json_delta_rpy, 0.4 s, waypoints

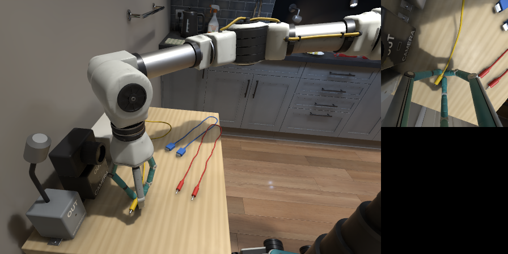R 625 55 11, 0 -1 -100, -100 0 0, 9, tips 0 -14 199, 4 3 199, -12 6 199. Camera 481 338 445, 9 -81 -58, -99 -15 6

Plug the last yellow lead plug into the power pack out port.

{"arm": {"position": {"x": 0.2, "y": 0.4, "z": 3.9}, "grip": 0.04, "thumb": {"thumb_x": 0.0, "thumb_y": -0.3, "thumb_z": 0.1}, "index": {"index_x": -5.2, "index_y": -3.8, "index_z": 0.1}, "middle": {"middle_x": -0.4, "middle_y": 0.5, "middle_z": 0.1}}}
